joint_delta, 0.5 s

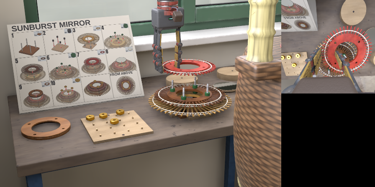R joints -21 19 41 91 -1 28 16, 526 186 135, 1 0 -100, 9 -100 1, 49. Torso joints 320. Camera -647 569 474, 92 -23 -33, -25 -97 -3

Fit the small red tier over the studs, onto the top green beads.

R444452539574504441552489
